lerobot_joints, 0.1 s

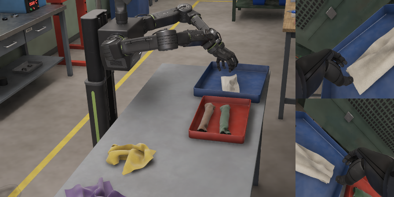R joints 106 15 -109 89 64 -67 84, 605 2 962, 7 0 -100, 100 -3 7, 42, tips 13 12 104, 18 66 105, 3 66 105, -11 67 103, -23 69 92. L joints 101 46 -114 100 55 -56 74, 606 203 898, 5 1 -100, -100 -7 -5, 38, tips 12 -14 104, 18 -64 105, 3 -65 105, -11 -65 102, -23 -67 92. Torso joints 658. Base. Camera 826 -2017 1757, -28 86 -43, 96 28 -5
{"right_j1.pos": 106.2, "right_j2.pos": 15.3, "right_j3.pos": -108.7, "right_j4.pos": 88.8, "right_j5.pos": 64.1, "right_j6.pos": -67.1, "right_j7.pos": 84.3, "right_grip.pos": 52, "right_thumb_x.pos": 12.8, "right_thumb_y.pos": 12.2, "right_thumb_z.pos": 104.3, "right_index_x.pos": 17.7, "right_index_y.pos": 66.4, "right_index_z.pos": 105.4, "right_middle_x.pos": 3.2, "right_middle_y.pos": 66.5, "right_middle_z.pos": 105.4, "right_ring_x.pos": -10.5, "right_ring_y.pos": 66.9, "right_ring_z.pos": 102.5, "right_little_x.pos": -23.2, "right_little_y.pos": 68.8, "right_little_z.pos": 91.8, "left_j1.pos": 101.5, "left_j2.pos": 45.5, "left_j3.pos": -113.9, "left_j4.pos": 100.2, "left_j5.pos": 55.1, "left_j6.pos": -55.9, "left_j7.pos": 74.2, "left_grip.pos": 47, "left_thumb_x.pos": 12.3, "left_thumb_y.pos": -14.2, "left_thumb_z.pos": 104.3, "left_index_x.pos": 17.5, "left_index_y.pos": -64.5, "left_index_z.pos": 105.0, "left_middle_x.pos": 3.3, "left_middle_y.pos": -64.8, "left_middle_z.pos": 105.2, "left_ring_x.pos": -10.6, "left_ring_y.pos": -65.1, "left_ring_z.pos": 102.2, "left_little_x.pos": -22.8, "left_little_y.pos": -66.8, "left_little_z.pos": 92.0, "t1.pos": 657.6, "forward.pos": 0.0, "left.pos": 0.0, "turn_left.pos": 0.0}

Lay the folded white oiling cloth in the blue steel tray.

{"right_j1.pos": 106.2, "right_j2.pos": 15.3, "right_j3.pos": -108.7, "right_j4.pos": 88.9, "right_j5.pos": 64.1, "right_j6.pos": -67.1, "right_j7.pos": 84.4, "right_grip.pos": 52, "right_thumb_x.pos": 12.9, "right_thumb_y.pos": 12.3, "right_thumb_z.pos": 104.3, "right_index_x.pos": 17.7, "right_index_y.pos": 66.3, "right_index_z.pos": 105.4, "right_middle_x.pos": 3.3, "right_middle_y.pos": 66.5, "right_middle_z.pos": 105.2, "right_ring_x.pos": -10.4, "right_ring_y.pos": 66.7, "right_ring_z.pos": 102.5, "right_little_x.pos": -23.1, "right_little_y.pos": 68.6, "right_little_z.pos": 91.8, "left_j1.pos": 97.6, "left_j2.pos": 43.0, "left_j3.pos": -114.1, "left_j4.pos": 98.8, "left_j5.pos": 51.3, "left_j6.pos": -57.6, "left_j7.pos": 80.8, "left_grip.pos": 50, "left_thumb_x.pos": 12.4, "left_thumb_y.pos": -13.2, "left_thumb_z.pos": 104.3, "left_index_x.pos": 17.5, "left_index_y.pos": -65.4, "left_index_z.pos": 105.0, "left_middle_x.pos": 3.3, "left_middle_y.pos": -65.5, "left_middle_z.pos": 105.2, "left_ring_x.pos": -10.6, "left_ring_y.pos": -65.8, "left_ring_z.pos": 102.2, "left_little_x.pos": -22.8, "left_little_y.pos": -67.4, "left_little_z.pos": 92.0, "t1.pos": 657.6, "forward.pos": 0.1, "left.pos": 0.2, "turn_left.pos": 0.0}
